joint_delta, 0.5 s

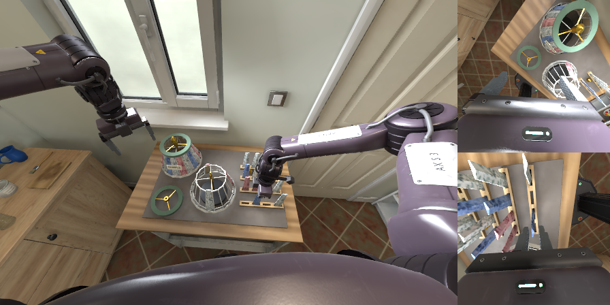R joints 91 41 -123 109 -59 -9 76, 399 -180 164, 0 0 -100, -98 18 0, 20. L joints 124 42 -127 90 -78 25 162, 532 282 400, 0 0 -100, 49 -87 0, 110. Torso joints 933. Base. Camera 132 -8 808, 62 -7 -78, -11 -99 0

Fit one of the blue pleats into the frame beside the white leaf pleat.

R499498501498499501501500
